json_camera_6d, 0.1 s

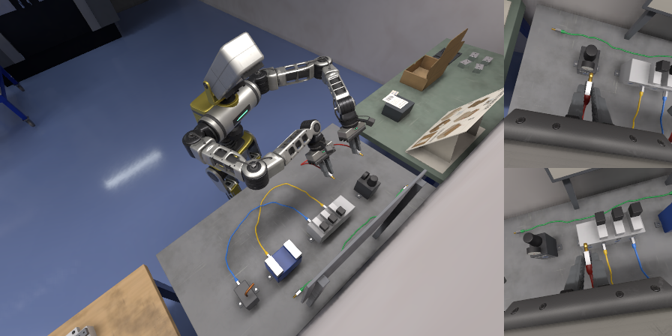R 315 18 985, 45 82 36, -78 55 -29, 14. L 451 -80 1033, 40 79 46, -78 56 -28, 14. Base. Camera 1067, -12 -58 -81
{"right": {"position": [0.315, 0.018, 0.985], "rotation": [0.435, 0.158, -0.887, -0.783, 0.553, -0.285], "gripper": 0.014}, "left": {"position": [0.451, -0.080, 1.033], "rotation": [0.480, 0.244, -0.843, -0.780, 0.558, -0.283], "gripper": 0.014}, "base": [0.000, 0.000, 0.000]}

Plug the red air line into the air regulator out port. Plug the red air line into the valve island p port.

{"right": {"position": [0.312, 0.018, 0.984], "rotation": [0.433, 0.157, -0.888, -0.782, 0.556, -0.283], "gripper": 0.000}, "left": {"position": [0.449, -0.080, 1.032], "rotation": [0.479, 0.243, -0.843, -0.779, 0.561, -0.281], "gripper": 0.000}, "base": [0.003, 0.000, 0.007]}
